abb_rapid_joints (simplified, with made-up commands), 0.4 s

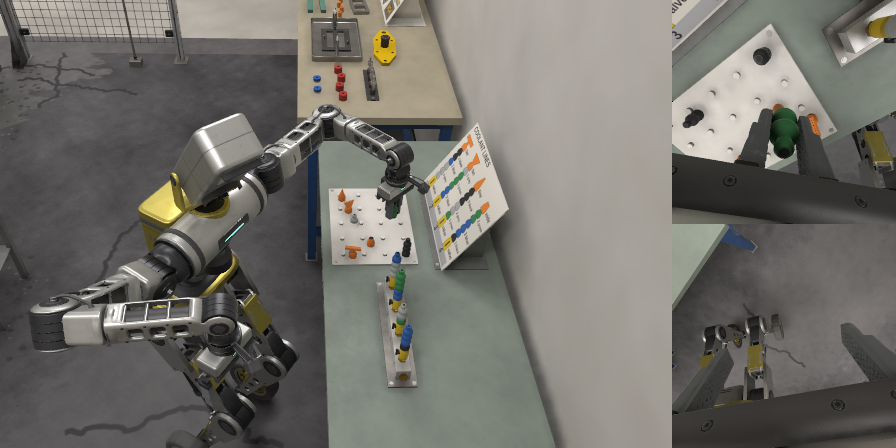R joints -10 121 30 115 -55 92 -143, 334 -315 1094, 0 0 -100, 0 -100 0, 110. L joints 102 91 -94 111 -88 97 6, 342 441 958, 1 1 -100, -25 -97 -1, 25. Torso joints 373. Base. Camera 829 -810 2193, -34 63 -70, 86 50 3
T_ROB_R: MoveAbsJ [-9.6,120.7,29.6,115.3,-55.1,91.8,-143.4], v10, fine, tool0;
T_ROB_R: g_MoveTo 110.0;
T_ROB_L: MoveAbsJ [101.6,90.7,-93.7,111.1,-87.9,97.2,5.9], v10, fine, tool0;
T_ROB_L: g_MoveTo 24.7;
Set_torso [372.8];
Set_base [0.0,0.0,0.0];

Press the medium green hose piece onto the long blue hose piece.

T_ROB_L: MoveAbsJ [102.1,73.8,-89.6,108.0,-83.5,100.4,20.2], v300, fine, tool0;
T_ROB_L: g_MoveTo 0.0;
Set_base [-0.2,0.0,0.0];
